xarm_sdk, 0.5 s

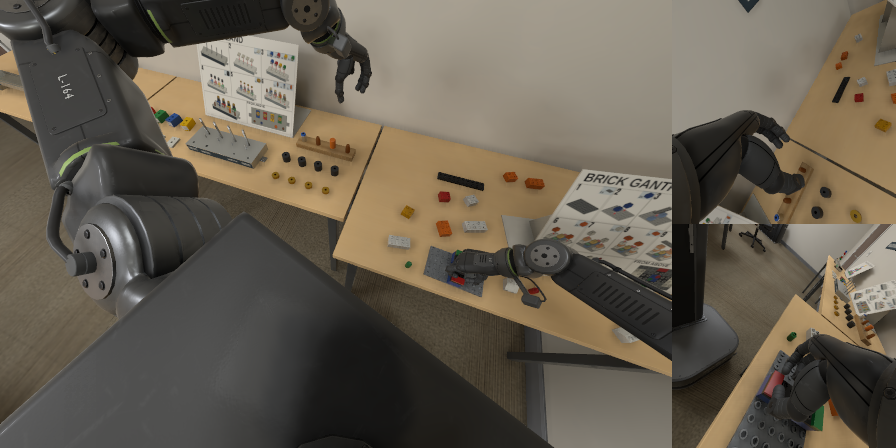R 428 -121 829, -5 -9 -99, -22 97 -8, 9, tips 15 22 90, 15 51 92, 6 36 62, -9 34 55, -18 32 50. L 511 310 1125, 0 0 -100, -98 18 0, 45, tips 12 -10 104, 20 -68 105, 5 -68 105, -8 -34 55, -18 -33 50. Base. Camera 105 40 1417, 38 29 -88, 61 -79 0
right.set_servo_cartesian([428.0, -121.1, 829.1, -175.6, -4.1, -167.7])
right.set_gripper_position(93)
right.move_thumb(14.6, 22.1, 90.4)
right.move_index(15.4, 51.0, 91.8)
right.move_middle(5.7, 36.1, 62.2)
right.move_ring(-8.6, 33.8, 55.5)
right.move_little(-17.8, 32.4, 49.9)
left.set_servo_cartesian([510.9, 309.9, 1125.5, 179.9, -0.2, -100.2])
left.set_gripper_position(470)
left.move_thumb(12.3, -10.5, 104.5)
left.move_index(19.9, -67.7, 104.8)
left.move_middle(5.3, -67.5, 104.9)
left.move_ring(-8.3, -34.2, 55.1)
left.move_little(-18.0, -33.0, 50.0)
base.move(0.0, 0.0, 0.0)

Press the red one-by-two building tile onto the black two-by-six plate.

right.set_servo_cartesian([428.8, -119.5, 826.9, -178.9, -1.1, -167.3])
right.set_gripper_position(0)
right.move_thumb(14.5, 28.3, 90.7)
right.move_index(16.3, 43.1, 91.9)
right.move_middle(5.7, 36.3, 61.7)
right.move_ring(-8.6, 33.8, 55.4)
right.move_little(-17.5, 32.4, 50.1)
left.set_servo_cartesian([511.0, 310.1, 1125.3, 180.0, -0.1, -100.2])
left.set_gripper_position(473)
left.move_thumb(12.1, -10.5, 104.5)
left.move_index(19.9, -67.9, 104.8)
left.move_middle(5.2, -67.9, 104.9)
left.move_little(-17.3, -33.1, 49.6)
base.move(0.1, 0.0, 0.0)
